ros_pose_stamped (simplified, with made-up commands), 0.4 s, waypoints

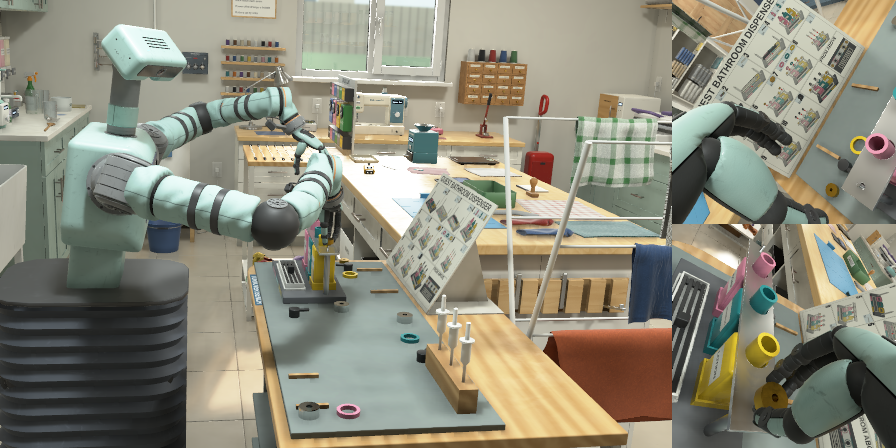R 503 -16 168, -3 3 -100, 51 86 1, 19, tips 14 22 104, 20 54 106, 5 53 105. L 497 259 275, 0 0 -100, -94 34 0, 61, tips 13 -3 105, 20 -76 106, 6 -76 105. Base. Camera 198 -1735 631, 18 95 -24, 98 -17 5
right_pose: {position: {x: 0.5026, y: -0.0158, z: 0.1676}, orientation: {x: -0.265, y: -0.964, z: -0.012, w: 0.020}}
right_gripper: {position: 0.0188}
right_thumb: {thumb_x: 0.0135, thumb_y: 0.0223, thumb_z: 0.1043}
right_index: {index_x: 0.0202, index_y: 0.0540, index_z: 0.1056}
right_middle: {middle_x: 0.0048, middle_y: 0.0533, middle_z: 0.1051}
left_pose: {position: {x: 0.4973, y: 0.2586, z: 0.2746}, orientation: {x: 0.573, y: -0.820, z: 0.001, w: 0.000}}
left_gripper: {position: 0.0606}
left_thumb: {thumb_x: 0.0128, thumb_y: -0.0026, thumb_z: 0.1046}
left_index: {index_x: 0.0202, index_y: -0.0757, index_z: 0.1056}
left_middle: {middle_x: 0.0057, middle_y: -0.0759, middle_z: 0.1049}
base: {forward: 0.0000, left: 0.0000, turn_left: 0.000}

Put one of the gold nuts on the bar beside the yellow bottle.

right_pose: {position: {x: 0.5028, y: -0.0157, z: 0.1618}, orientation: {x: -0.265, y: -0.964, z: -0.012, w: 0.021}}
right_gripper: {position: 0.0039}
right_thumb: {thumb_x: 0.0150, thumb_y: 0.0382, thumb_z: 0.0994}
right_index: {index_x: 0.0189, index_y: 0.0455, index_z: 0.1032}
right_middle: {middle_x: 0.0047, middle_y: 0.0462, middle_z: 0.1021}
left_pose: {position: {x: 0.4972, y: 0.2584, z: 0.2746}, orientation: {x: 0.574, y: -0.819, z: 0.001, w: 0.000}}
left_gripper: {position: 0.0610}
left_thumb: {thumb_x: 0.0129, thumb_y: -0.0026, thumb_z: 0.1046}
left_index: {index_x: 0.0201, index_y: -0.0765, index_z: 0.1056}
left_middle: {middle_x: 0.0058, middle_y: -0.0760, middle_z: 0.1049}
